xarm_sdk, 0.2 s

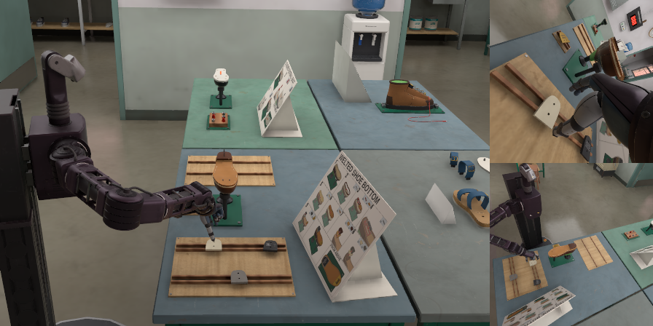R 469 -219 67, 28 -6 -96, 27 96 2, 72, tips 13 -3 105, 20 82 106, 6 81 105, -8 34 56, -18 33 50. Base. Camera 137 -1671 970, 26 87 -41, 96 -27 2
arm.set_servo_cartesian([468.9, -219.2, 67.2, 179.1, 16.4, 164.2])
arm.set_gripper_position(758)
arm.move_thumb(12.7, -3.0, 104.5)
arm.move_index(20.2, 81.7, 105.7)
arm.move_middle(5.6, 81.3, 105.4)
arm.move_ring(-8.4, 33.9, 55.5)
arm.move_little(-18.1, 32.9, 49.7)
base.move(0.0, 0.0, 0.0)

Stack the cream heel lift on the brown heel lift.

arm.set_servo_cartesian([469.1, -219.7, 48.2, 179.2, 16.9, 165.2])
arm.set_gripper_position(759)
arm.move_thumb(12.8, -2.7, 104.5)
arm.move_index(20.1, 81.1, 105.6)
arm.move_middle(5.5, 81.5, 105.4)
arm.move_ring(-8.5, 34.1, 55.3)
arm.move_little(-17.9, 32.9, 49.6)
base.move(0.0, -0.1, 0.0)
